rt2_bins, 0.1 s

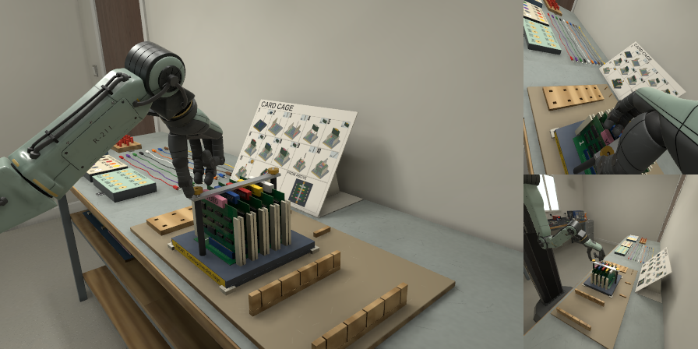R 496 122 191, 3 2 -100, 75 67 4, 46, tips 18 21 149, 31 86 150, 8 86 150, -13 48 80. Base. Camera 236 -585 447, 48 82 -32, 86 -51 -4

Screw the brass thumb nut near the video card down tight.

0 131 132 128 128 128 128 187 128 128 128 128 128 128 128 128 128 128 128 128 128 128 128
